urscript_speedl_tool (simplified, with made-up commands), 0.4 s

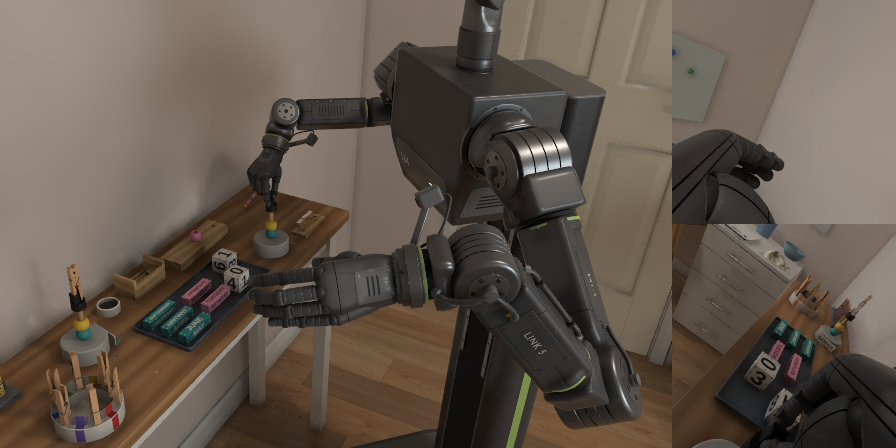R -118 718 1361, 5 99 -11, -47 -7 -88, 0, tips 14 32 103, 16 47 105, 5 38 54, -8 36 48, -18 35 43. L -30 402 595, -75 37 54, 63 17 76, 81, tips 13 10 103, 18 -89 104, 3 -89 105, -11 -90 102, -24 -88 86. Base. Camera 853, 2 49 87, 100 -5 0

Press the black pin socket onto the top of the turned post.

right: speedl(in_tool([0.000, -0.001, 0.009, 0.03, 0.01, 0.00]), a=5)
right: rq_move(255)
right: set_thumb([-0.001, -0.002, 0.002])
right: set_index([-0.001, 0.005, 0.003])
right: set_middle([0.000, 0.000, 0.000])
right: set_ring([0.000, 0.002, 0.001])
right: set_little([0.000, 0.000, 0.000])
left: speedl(in_tool([0.000, 0.000, 0.000, 0.00, 0.00, 0.00]), a=5)
left: rq_move(0)
left: set_thumb([0.000, 0.000, 0.000])
left: set_index([0.000, 0.000, 0.000])
left: set_middle([0.000, 0.000, 0.000])
left: set_ring([0.000, 0.000, 0.000])
left: set_little([0.000, 0.000, 0.000])
set_base([0.000, 0.000, 0.000])
